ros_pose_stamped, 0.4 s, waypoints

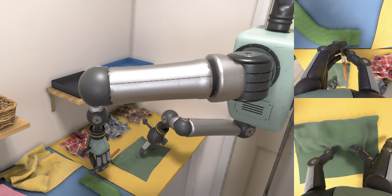R 479 -18 834, 47 -1 -88, 0 -100 1, 32, tips 0 -25 145, 23 103 129, 0 24 147, -23 95 135. L 527 268 883, 1 -1 -100, 100 -7 1, 2, tips 0 8 144, 23 1 144, 0 -11 147, -23 -9 147. Base. Camera -24 854 1549, 47 -79 -41, -84 -54 8
right_pose: {position: {x: 0.4790, y: -0.0180, z: 0.8338}, orientation: {x: 0.971, y: -0.001, z: 0.240, w: 0.005}}
right_gripper: {position: 0.0316}
right_thumb: {thumb_x: 0.0000, thumb_y: -0.0254, thumb_z: 0.1447}
right_index: {index_x: 0.0230, index_y: 0.1027, index_z: 0.1292}
right_middle: {middle_x: 0.0000, middle_y: 0.0239, middle_z: 0.1466}
right_ring: {ring_x: -0.0230, ring_y: 0.0952, ring_z: 0.1354}
left_pose: {position: {x: 0.5268, y: 0.2677, z: 0.8833}, orientation: {x: 0.731, y: 0.683, z: 0.001, w: 0.005}}
left_gripper: {position: 0.0019}
left_thumb: {thumb_x: 0.0000, thumb_y: 0.0082, thumb_z: 0.1443}
left_index: {index_x: 0.0230, index_y: 0.0012, index_z: 0.1439}
left_middle: {middle_x: 0.0000, middle_y: -0.0114, middle_z: 0.1474}
left_ring: {ring_x: -0.0230, ring_y: -0.0092, ring_z: 0.1466}
base: {forward: 0.0000, left: 0.0000, turn_left: 0.000}

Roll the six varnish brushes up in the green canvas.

right_pose: {position: {x: 0.4790, y: -0.0180, z: 0.8258}, orientation: {x: 0.972, y: -0.002, z: 0.236, w: 0.003}}
right_gripper: {position: 0.0303}
right_thumb: {thumb_x: 0.0000, thumb_y: -0.0252, thumb_z: 0.1446}
right_index: {index_x: 0.0230, index_y: 0.1013, index_z: 0.1303}
right_middle: {middle_x: 0.0000, middle_y: 0.0230, middle_z: 0.1467}
right_ring: {ring_x: -0.0230, ring_y: 0.0994, ring_z: 0.1315}
left_pose: {position: {x: 0.5272, y: 0.2682, z: 0.8827}, orientation: {x: 0.731, y: 0.683, z: 0.001, w: 0.005}}
left_gripper: {position: 0.0000}
left_thumb: {thumb_x: 0.0000, thumb_y: -0.0030, thumb_z: 0.1387}
left_index: {index_x: 0.0230, index_y: 0.0018, index_z: 0.1431}
left_middle: {middle_x: 0.0000, middle_y: 0.0005, middle_z: 0.1425}
left_ring: {ring_x: -0.0230, ring_y: -0.0042, ring_z: 0.1445}
base: {forward: -0.0003, left: -0.0002, turn_left: 0.000}
